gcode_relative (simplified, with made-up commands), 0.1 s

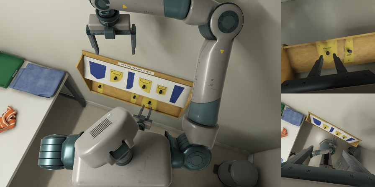R 441 37 1500, 0 0 -100, 0 -100 0, 128. L 437 -105 822, 84 -29 -47, 33 94 1, 43. Camera -15 -57 2142, 39 0 -92, -1 -100 0

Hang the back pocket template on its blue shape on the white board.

T2 G91 G1 X6.9 Y-3.0 Z-3.9
